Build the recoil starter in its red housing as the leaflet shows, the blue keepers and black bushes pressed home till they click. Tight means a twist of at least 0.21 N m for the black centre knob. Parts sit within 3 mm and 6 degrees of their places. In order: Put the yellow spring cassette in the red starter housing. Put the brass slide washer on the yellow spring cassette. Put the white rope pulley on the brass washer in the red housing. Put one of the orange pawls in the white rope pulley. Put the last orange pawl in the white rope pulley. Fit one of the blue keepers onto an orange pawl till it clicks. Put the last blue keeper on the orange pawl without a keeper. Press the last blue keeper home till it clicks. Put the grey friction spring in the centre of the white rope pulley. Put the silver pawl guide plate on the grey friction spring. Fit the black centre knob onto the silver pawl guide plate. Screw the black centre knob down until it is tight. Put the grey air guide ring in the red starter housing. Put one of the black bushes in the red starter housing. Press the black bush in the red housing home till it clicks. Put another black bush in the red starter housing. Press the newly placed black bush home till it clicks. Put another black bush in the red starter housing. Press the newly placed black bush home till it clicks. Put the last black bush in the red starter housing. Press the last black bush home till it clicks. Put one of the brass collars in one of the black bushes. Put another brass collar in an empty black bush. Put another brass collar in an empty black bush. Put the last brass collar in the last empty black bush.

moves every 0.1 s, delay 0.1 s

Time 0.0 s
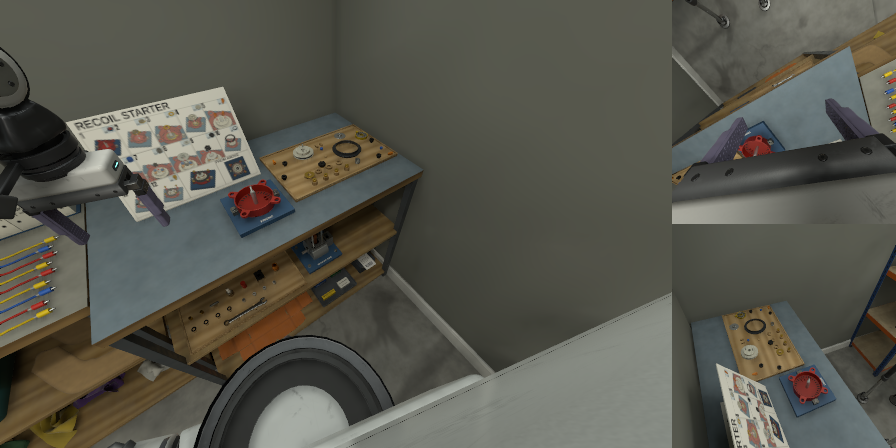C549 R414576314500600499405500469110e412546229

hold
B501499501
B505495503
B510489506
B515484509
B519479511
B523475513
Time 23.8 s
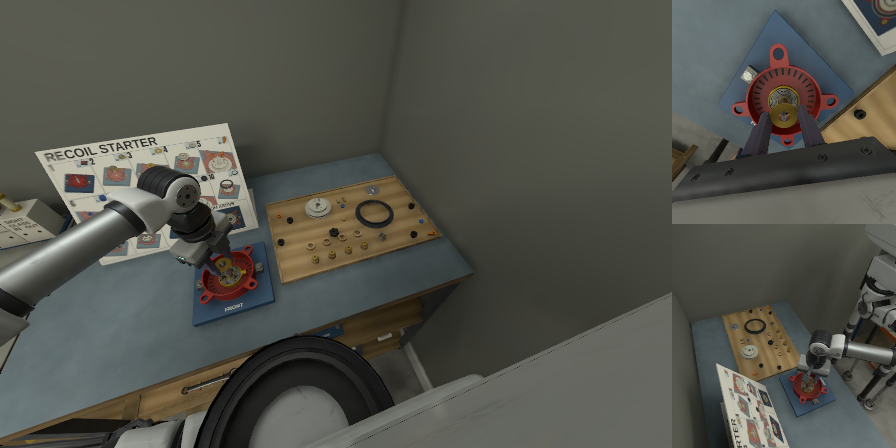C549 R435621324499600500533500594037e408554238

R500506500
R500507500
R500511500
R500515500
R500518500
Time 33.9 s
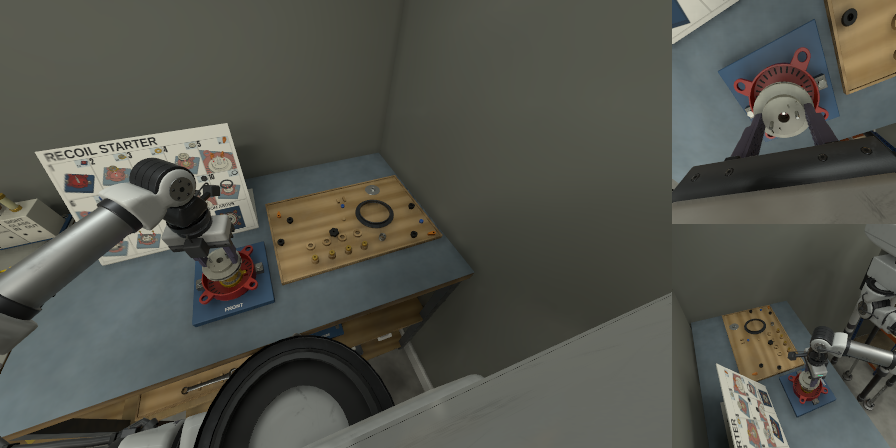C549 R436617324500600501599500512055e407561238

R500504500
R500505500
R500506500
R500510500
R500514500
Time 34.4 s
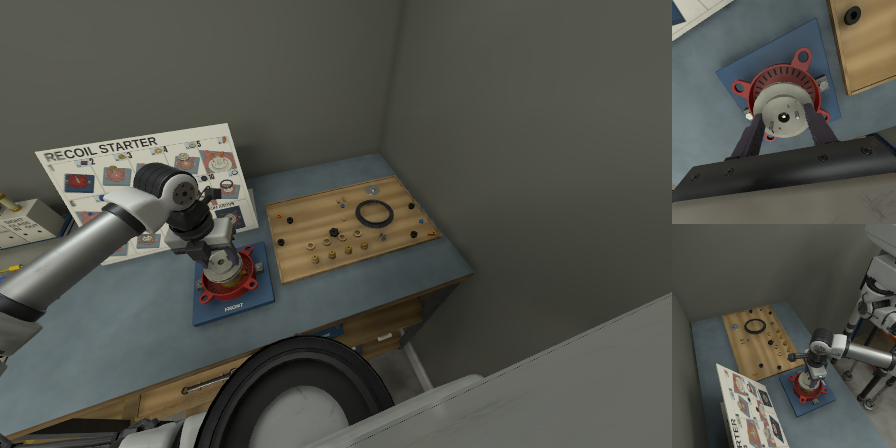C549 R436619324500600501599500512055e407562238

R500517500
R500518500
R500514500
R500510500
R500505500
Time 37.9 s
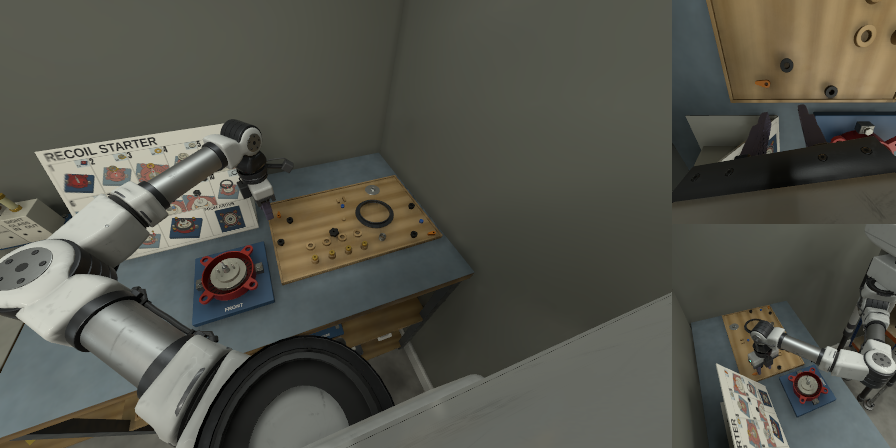C549 R453625371501600500547500412039e414568289

R506519518500512501500
R503514509501507501500
R501509503501503500500
R500505500
hold
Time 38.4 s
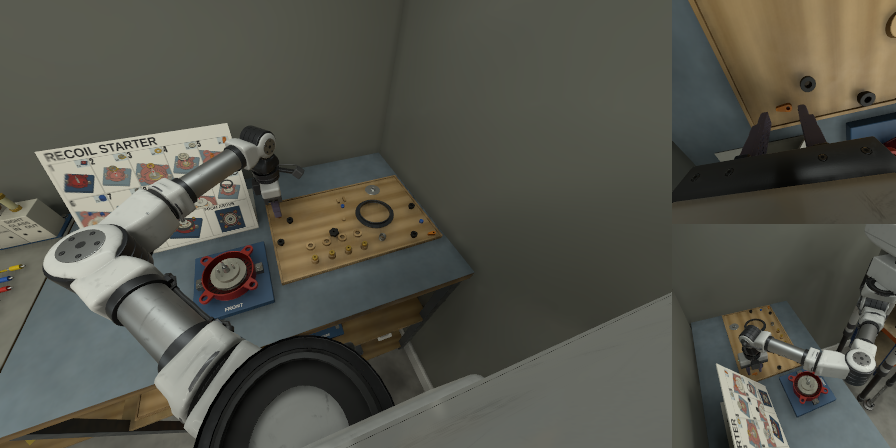C549 R456633380501600500527500404039e419572297

hold
hold
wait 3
R500505501
R501510501e500509501
R501512500
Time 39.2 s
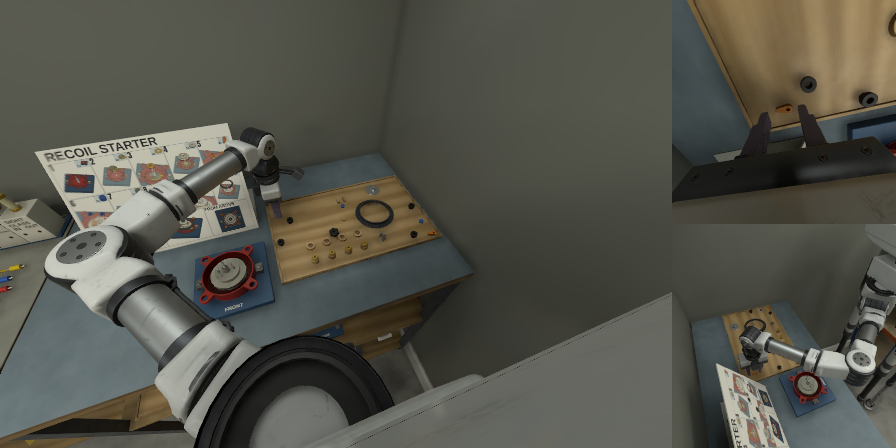C549 R456635380501600501527500404039e419573297

R500510500
R500506500
hold
hold
R500500500500500500473
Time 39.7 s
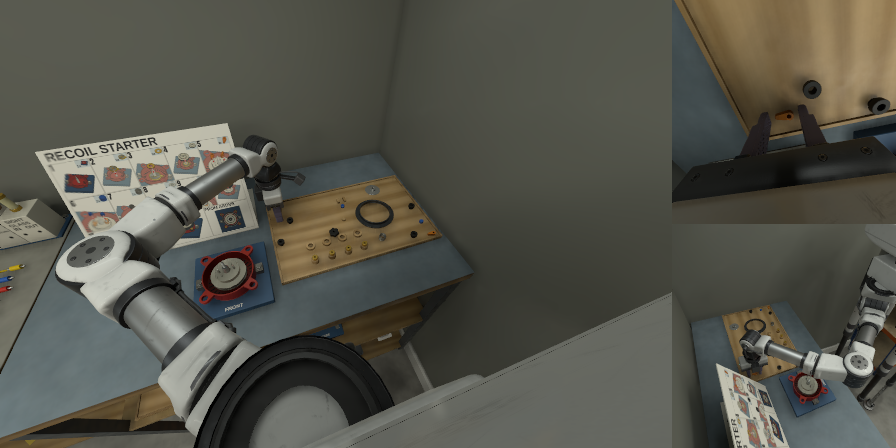C549 R457639380501600501527500404039e419576297

hold
hold
hold
hold
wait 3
R500493500
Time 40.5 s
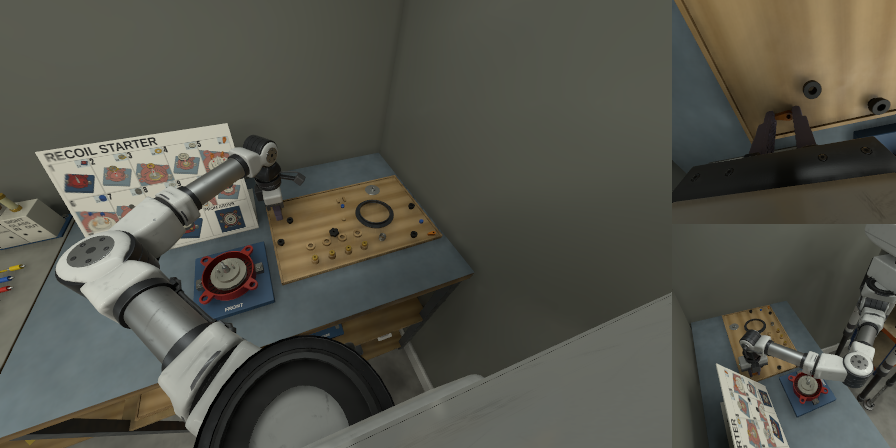C549 R457639380501600501527500404024e419576297

R500485499
R498475495
R496467488500499500500
R492466474500497500500
R487470461499496500500
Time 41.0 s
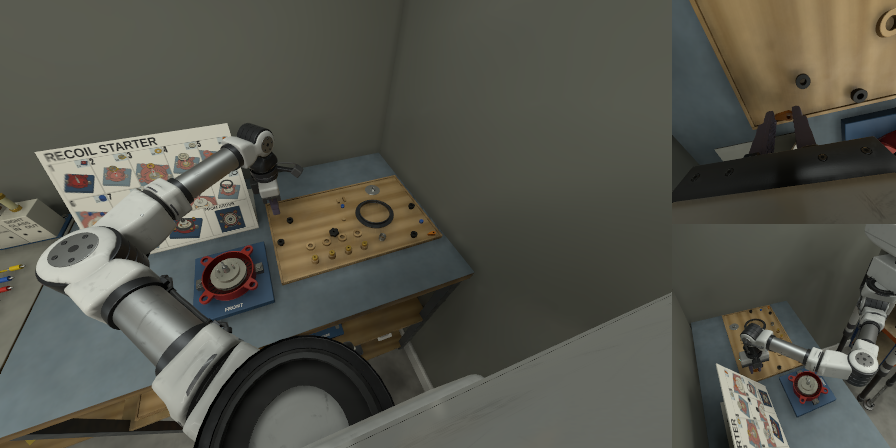C549 R456629377501600501528501404024e417571295

R484476453499496500500
R484481450499496500500
R484485449499496499500
R483486449499496499500
R483488449499496500500
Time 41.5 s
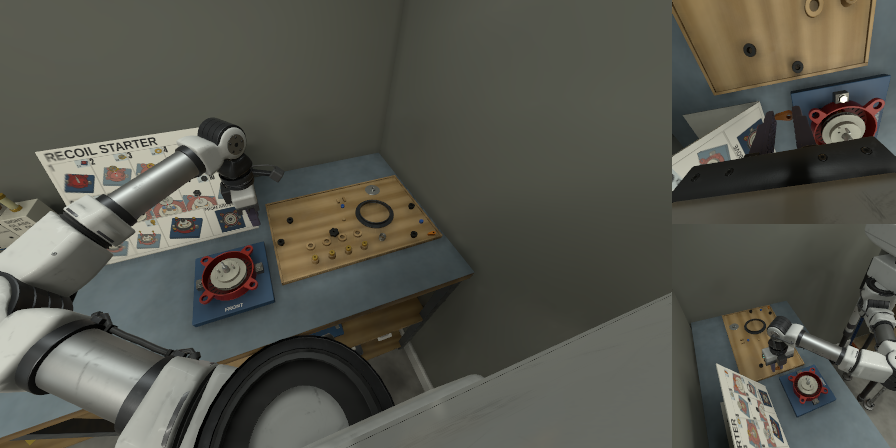C549 R448616353501600501535501406024e408564271

R484491450499496500500
R486499457499497500500e497506454
R489506466500498500500
R493515480
R497521492
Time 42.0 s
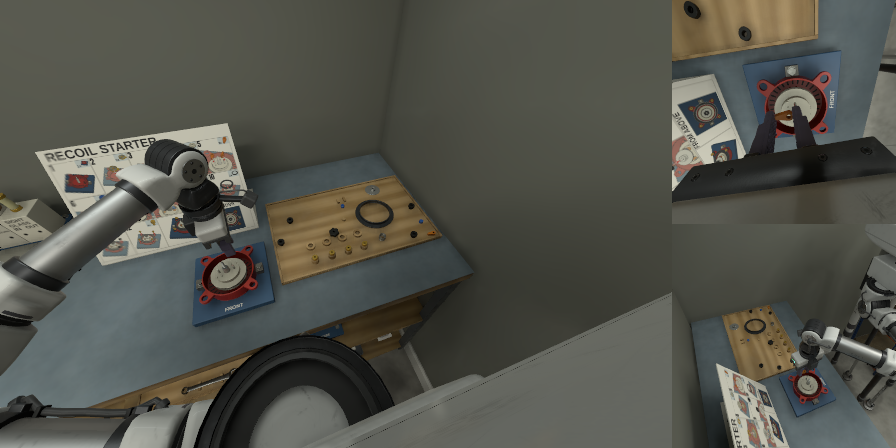C549 R440613329500600501541501409024e406565245

R499519499
R500512500
R500506500
hold
hold
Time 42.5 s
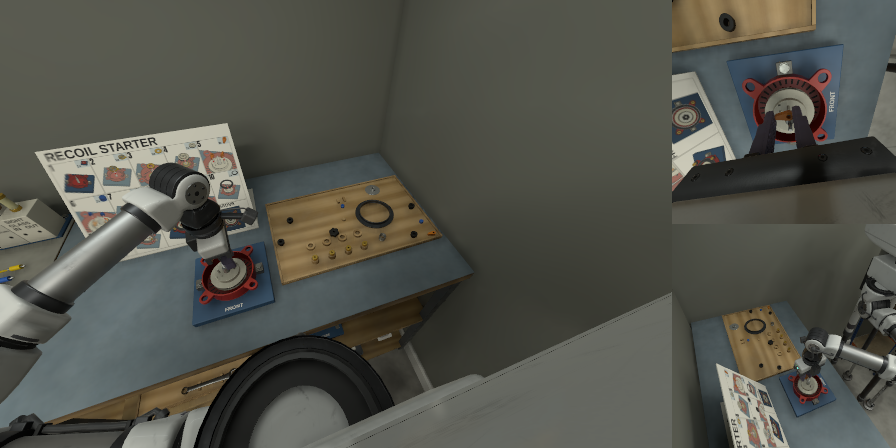C549 R439621327500600501541501409024e406569243

hold
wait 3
R501502500
R501503500
R500504500
R500505500
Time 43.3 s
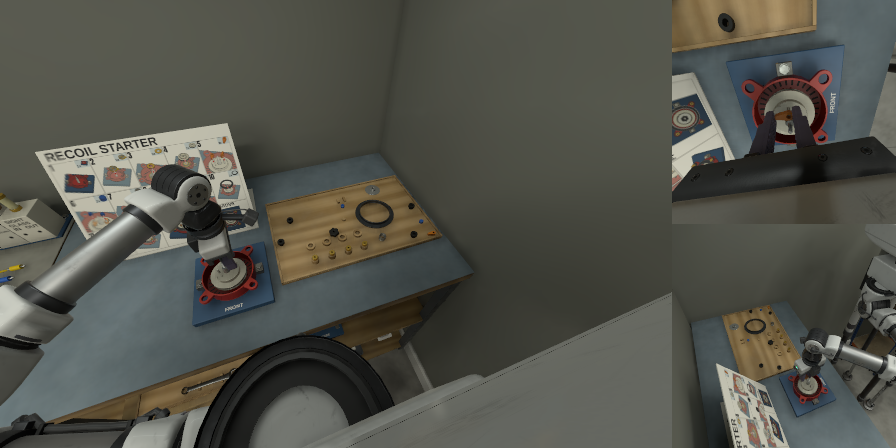C549 R439622327500600501541501409024e406569243

R500507500
R500508501
R500508501
R500507500
R500504499
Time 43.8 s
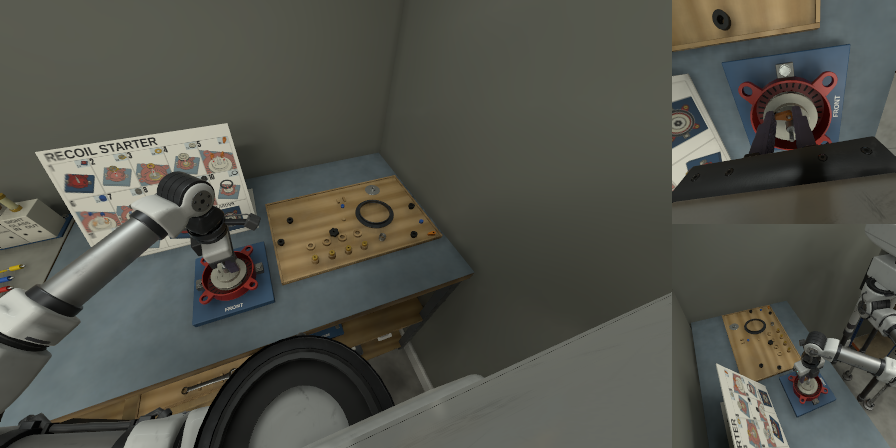C549 R439626327501600501541500409024e405571243

hold
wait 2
R500500500500500500510
R500500500500500500507
hold
hold
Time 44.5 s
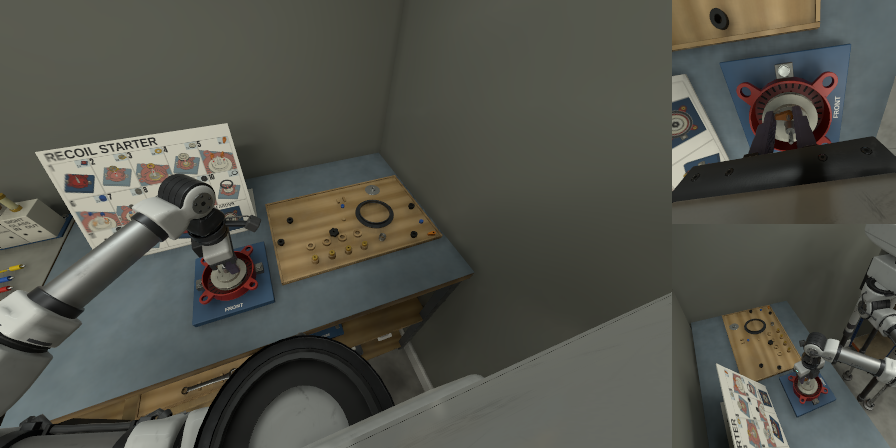C549 R439627327501600501541501409032e405571243

hold
hold
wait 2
R500494500
R500487500
R500480500
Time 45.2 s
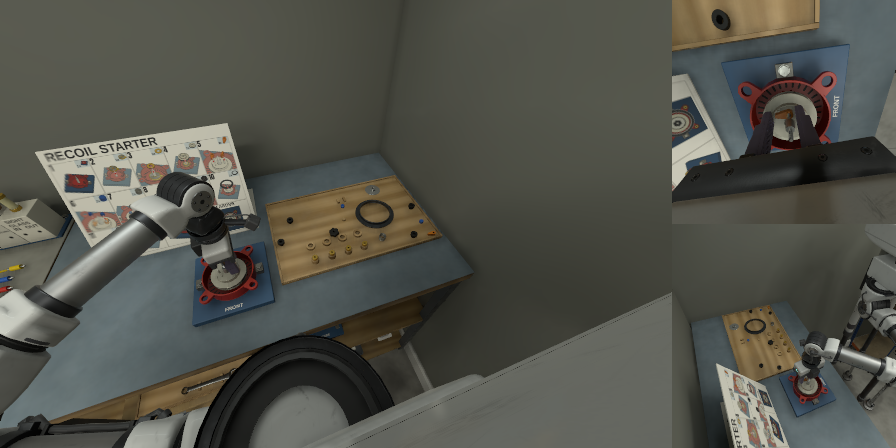C549 R439625327500600501541501409031e405571243

R501476501499499500495
R505475501499497500500
R511478503500493500500
R526485507500486500500
R541493510500480500500
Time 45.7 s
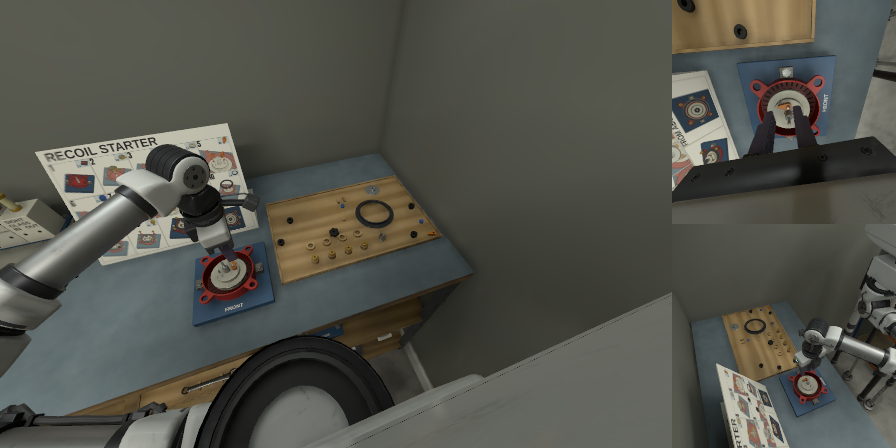C549 R443613328500600500548500412026e406564245

R549500512500474500500
R551505513500469500500
R550507513500466500500
R549508512500465499500
R547507512500464499500
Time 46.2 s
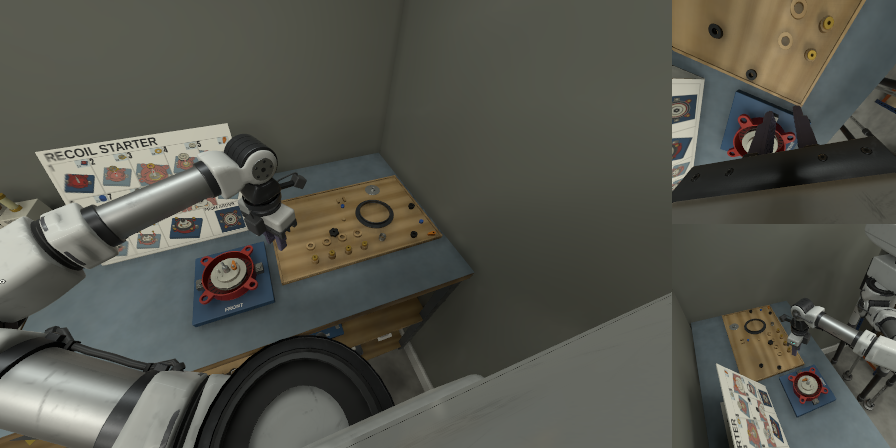C549 R469614334499600500587501450026e409555265

R544506511499464499500
R543506511500464499500e519490541
R543507511500464499500e520491539
R542507510500464499500e523491538
R542506511500464499500
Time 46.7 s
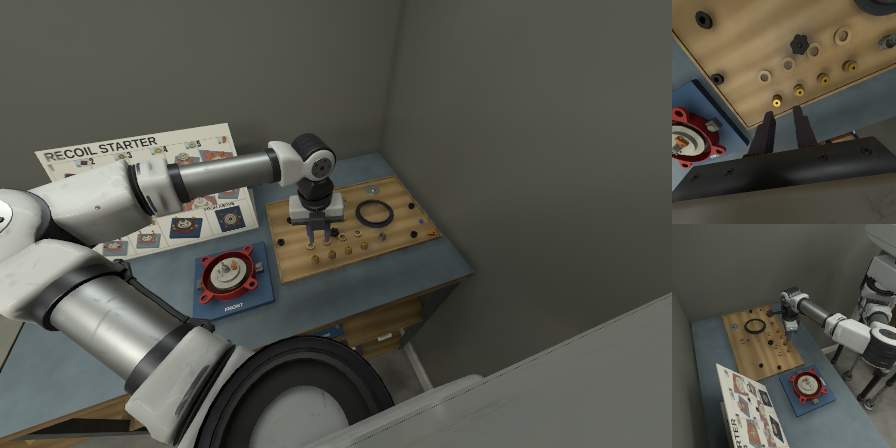C549 R493618340500600498599500516026e418548288

R543506511500464499500e525501538
R544506511500464499500e525510539
R545507511500464499500e529506537
R547507512500465499500e534498535
R549507512500465499500e540496534
